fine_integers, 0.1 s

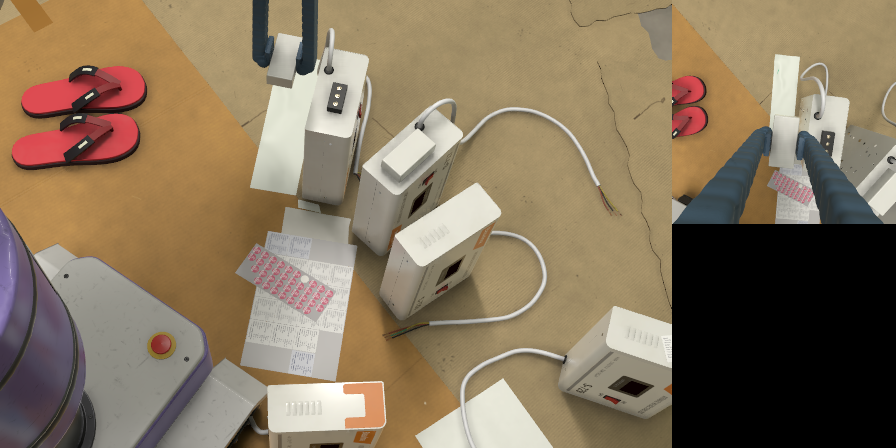R 739 30 382, 0 0 -100, 38 -92 0, 44. Camera -23 -502 1718, 37 19 -91, 55 -83 5
73919,2996,38184,-30768,-6140,19,4440

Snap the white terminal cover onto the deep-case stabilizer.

73930,3031,38199,-30794,-6155,-66,3500
